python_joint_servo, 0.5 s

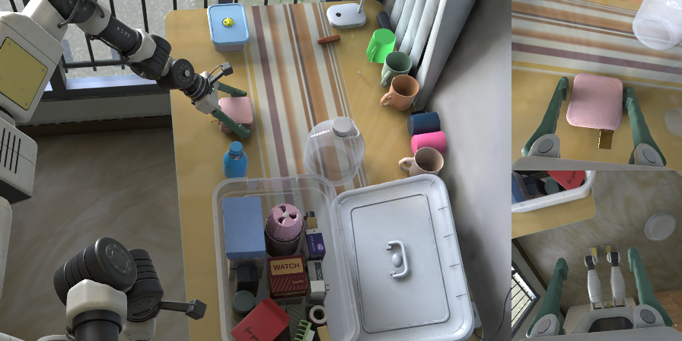R joints 164 4 -95 111 -73 34 -160, 429 1 311, 0 0 -100, 0 -100 0, 124. L joints -25 115 3 88 11 -5 -64, 647 673 23, 69 2 -72, 4 -100 0, 112. Torso joints 294. Camera 532 -353 1475, 8 50 -86, 100 -6 6
right.servo_j([2.862, 0.071, -1.654, 1.931, -1.280, 0.600, -2.791])
right.gripper.move(0.124)
left.servo_j([-0.444, 2.009, 0.049, 1.529, 0.186, -0.094, -1.112])
left.gripper.move(0.112)
torso.move(0.294)

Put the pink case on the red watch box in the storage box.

left.servo_j([-0.467, 2.012, 0.060, 1.521, 0.196, -0.096, -1.109])
left.gripper.move(0.084)
